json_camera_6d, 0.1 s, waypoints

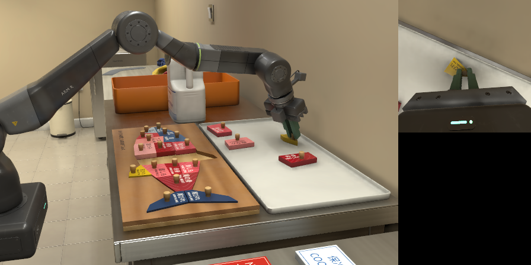R 275 2 1257, 36 75 55, 67 20 -72, 13. Base. Camera 417, -2 -95 -30
{"arm": {"position": [0.275, 0.002, 1.257], "rotation": [0.651, -0.627, 0.428, 0.667, 0.204, -0.716], "gripper": 0.013}, "base": [0.000, 0.000, 0.000]}

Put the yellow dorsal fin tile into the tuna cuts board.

{"arm": {"position": [0.273, -0.017, 1.250], "rotation": [0.651, -0.627, 0.428, 0.667, 0.204, -0.716], "gripper": 0.000}, "base": [0.000, 0.000, 0.001]}
